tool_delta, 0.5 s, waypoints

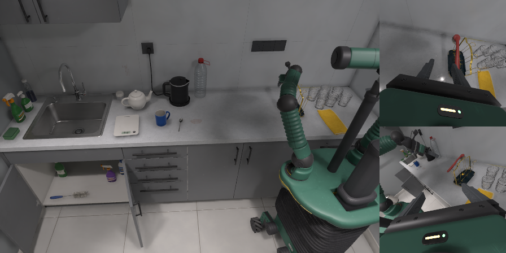R 1047 870 1285, -77 49 41, 53 14 84, 110. L 631 947 1506, 10 75 65, 99 -5 -9, 52. Base. Camera 2093, 0 66 75, 100 0 0

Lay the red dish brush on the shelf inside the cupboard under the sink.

R499500499500500500500 L499594561518506491500
